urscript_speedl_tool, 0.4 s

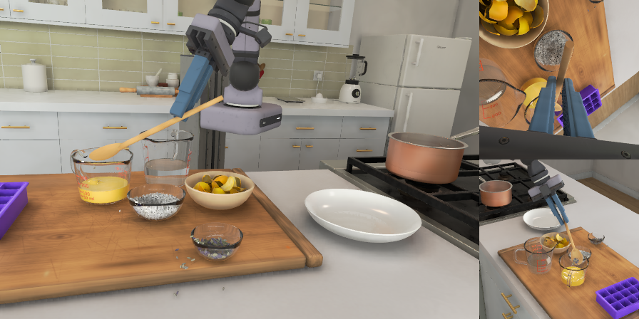R -102 103 656, -35 84 -41, -24 -51 -83, 10. Camera 303, 2 27 96, 100 -6 0

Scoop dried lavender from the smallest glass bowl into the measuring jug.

speedl(in_tool([-0.043, 0.038, -0.032, -0.17, 0.31, 0.59]), a=5)
rq_move(255)
